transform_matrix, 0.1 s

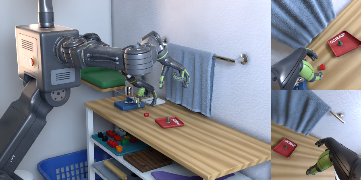R 420 -351 223, -1 1 -100, 94 -33 -1, 93, tips 15 -7 124, 24 101 125, 7 101 126, -10 40 66, -22 39 60. L 474 -98 59, 0 1 -100, -98 21 0, 52, tips 15 -13 124, 24 -80 125, 6 -81 125, -10 -40 66, -21 -40 59. Base. Camera -691 -1605 681, 57 78 -28, 81 -59 0
right matrix: 0.331 0.944 -0.007 0.420 0.944 -0.331 0.011 -0.351 0.009 -0.010 -1.000 0.223; gripper: 0.093; thumb: 0.015 -0.007 0.124; index: 0.024 0.101 0.125; middle: 0.007 0.101 0.126; ring: -0.010 0.040 0.066; little: -0.022 0.039 0.060
left matrix: -0.205 -0.979 0.005 0.474 -0.979 0.205 0.011 -0.098 -0.012 -0.002 -1.000 0.059; gripper: 0.052; thumb: 0.015 -0.013 0.124; index: 0.024 -0.080 0.125; middle: 0.006 -0.081 0.125; ring: -0.010 -0.040 0.066; little: -0.021 -0.040 0.059
base: 0.000 0.000 0.000

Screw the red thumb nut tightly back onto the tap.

right matrix: 0.331 0.943 -0.007 0.420 0.943 -0.331 0.011 -0.351 0.008 -0.010 -1.000 0.223; gripper: 0.092; ring: -0.010 0.040 0.065; little: -0.021 0.039 0.060
left matrix: -0.206 -0.979 0.004 0.474 -0.979 0.206 0.011 -0.098 -0.012 -0.002 -1.000 0.058; gripper: 0.050; thumb: 0.015 -0.016 0.124; index: 0.024 -0.078 0.125; middle: 0.006 -0.078 0.125
